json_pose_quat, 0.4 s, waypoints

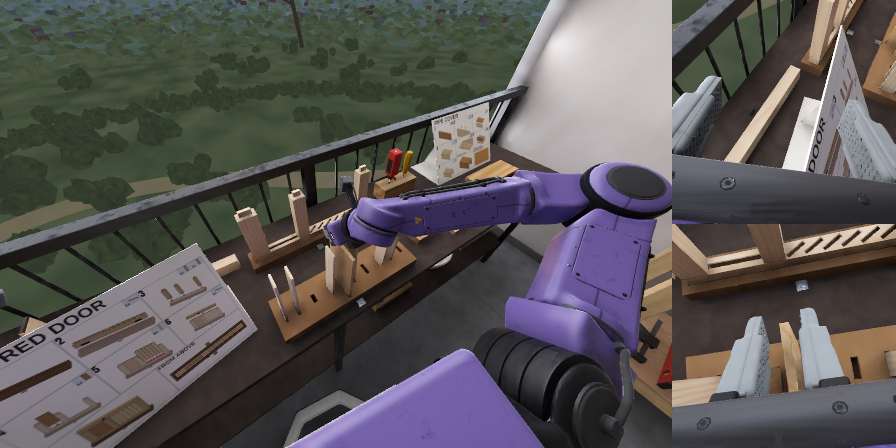R 472 -177 1051, 66 10 -74, 15 -99 0, 27. L 489 396 1179, 52 -69 -49, -84 -53 -15, 94. Base. Camera 123 -31 1482, 62 -27 -73, -40 -92 0
{"right": {"position": [0.472, -0.177, 1.051], "rotation": [0.026, -0.931, -0.072, -0.357], "gripper": 0.027}, "left": {"position": [0.489, 0.396, 1.179], "rotation": [0.186, 0.738, -0.449, 0.468], "gripper": 0.094}, "base": [0.000, 0.000, 0.000]}

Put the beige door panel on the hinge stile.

{"right": {"position": [0.473, -0.177, 1.030], "rotation": [0.027, -0.931, -0.072, -0.358]}, "left": {"position": [0.490, 0.396, 1.179]}}
